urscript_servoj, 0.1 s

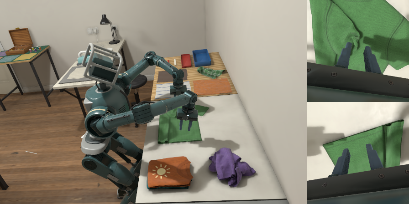R joints 117 23 -120 79 -53 86 -46, 490 -134 96, -20 1 -98, -98 -1 20, 37. L joints 116 40 -114 99 113 -83 -36, 451 184 78, -9 0 -100, 100 2 -9, 28. Torso joints 252. Base. Camera 519 -1228 950, -14 85 -51, 99 8 -14
servoj([2.0465, 0.4075, -2.0964, 1.3805, -0.9233, 1.5010, -0.7965]) # right
rq_move(169) # right
servoj([2.0177, 0.6937, -1.9879, 1.7283, 1.9677, -1.4572, -0.6274]) # left
rq_move(189) # left
set_torso([0.252])
set_base([0.000, 0.000, 0.0000])

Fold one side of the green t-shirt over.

servoj([2.0261, 0.3929, -2.1019, 1.3584, -0.9535, 1.4697, -0.8027]) # right
rq_move(176) # right
servoj([2.0357, 0.7761, -2.0001, 1.9547, 1.8757, -1.3801, -0.4797]) # left
